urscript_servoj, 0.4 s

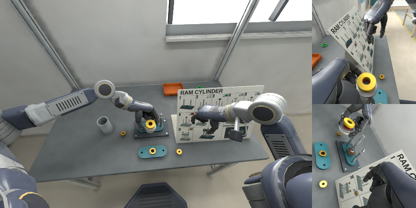R joints 87 52 -72 130 76 -90 -14, 346 -221 193, 0 0 -100, 71 71 0, 37, tips 15 11 124, 15 83 126, 6 43 74, -10 40 66, -21 39 60. L joints 40 81 -94 99 117 -55 -8, 368 -4 189, -49 -22 -85, -41 91 0, 28, tips 15 -17 124, 14 -75 126, 6 -45 63, -10 -43 56, -22 -42 51. Torso joints 590. Base. Head -5 50. Camera 110 -6 647, 64 -6 -77, -9 -100 0
servoj([1.5228, 0.9010, -1.2566, 2.2610, 1.3336, -1.5633, -0.2381]) # right
rq_move(156) # right
set_thumb([0.015, 0.011, 0.124]) # right
set_index([0.015, 0.083, 0.126]) # right
set_middle([0.006, 0.043, 0.074]) # right
set_ring([-0.010, 0.040, 0.066]) # right
set_little([-0.021, 0.039, 0.060]) # right
servoj([0.7022, 1.4126, -1.6323, 1.7225, 2.0501, -0.9633, -0.1446]) # left
rq_move(181) # left
set_thumb([0.015, -0.017, 0.124]) # left
set_index([0.014, -0.075, 0.126]) # left
set_middle([0.006, -0.045, 0.063]) # left
set_ring([-0.010, -0.043, 0.056]) # left
set_little([-0.022, -0.042, 0.051]) # left
set_torso([0.590])
set_base([0.000, 0.000, 0.0000])
set_head([-0.0857, 0.8716])

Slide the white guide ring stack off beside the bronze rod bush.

servoj([1.5221, 0.8982, -1.2624, 2.2560, 1.3269, -1.5601, -0.2424]) # right
rq_move(155) # right
set_middle([0.006, 0.043, 0.075]) # right
set_ring([-0.010, 0.041, 0.066]) # right
servoj([0.8224, 1.3239, -1.9130, 1.9064, 1.7551, -0.6227, 0.0785]) # left
rq_move(222) # left
set_thumb([0.016, -0.032, 0.122]) # left
set_index([0.016, -0.060, 0.123]) # left
set_ring([-0.010, -0.044, 0.055]) # left
set_torso([0.591])
set_base([0.000, 0.000, 0.0001])
